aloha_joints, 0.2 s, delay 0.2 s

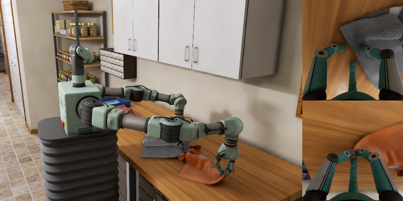R joints 84 49 -84 45 -122 107 60, 587 -499 86, 1 10 -99, 14 98 10, 4, tips 0 -6 146, 9 7 146, -9 9 146. L joints 84 3 -99 31 -108 95 -120, 655 79 24, -5 -9 -99, -47 -88 10, 51, tips 0 34 147, 29 -16 147, -29 -17 146. Torso joints 480. Base. Camera -194 -1433 765, 38 88 -28, 92 -39 1
[1.458, 0.051, -1.724, 0.540, -1.892, 1.660, -2.086, 0.36, 0.000, 0.034, 0.147, 0.029, -0.016, 0.147, -0.029, -0.017, 0.146, 1.473, 0.854, -1.460, 0.793, -2.135, 1.866, 1.052, 0.03, 0.000, -0.006, 0.146, 0.009, 0.007, 0.146, -0.009, 0.009, 0.146, 0.480, 0.000, 0.000, 0.000]

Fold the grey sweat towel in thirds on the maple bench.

[1.448, 0.054, -1.727, 0.559, -1.901, 1.637, -2.062, 0.36, 0.000, 0.033, 0.147, 0.029, -0.016, 0.147, -0.029, -0.017, 0.146, 1.472, 0.853, -1.460, 0.790, -2.135, 1.866, 1.051, 0.12, 0.000, 0.014, 0.132, -0.017, -0.010, 0.126, 0.014, -0.008, 0.127, 0.480, 0.000, 0.000, 0.000]
